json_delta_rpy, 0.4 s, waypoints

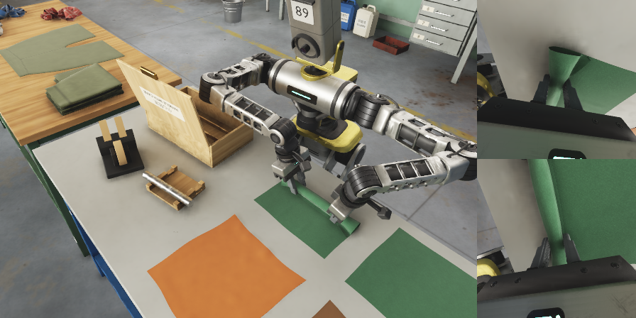R 331 159 19, -15 27 -95, 98 -11 -19, 27. L 348 308 19, -21 -24 -95, 98 -11 -19, 27. Base. Camera 1009 524 780, -56 -51 -66, -67 74 0

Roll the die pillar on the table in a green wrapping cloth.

{"right": {"position": {"x": 0.1, "y": 0.1, "z": 0.4}, "rotation": {"roll": 0.0, "pitch": 0.2, "yaw": 0.1}, "grip": 0.33}, "left": {"position": {"x": 0.0, "y": 0.1, "z": -1.0}, "grip": 0.33}, "base": {"forward": 0.0, "left": -0.1, "turn_left": 0.0}}
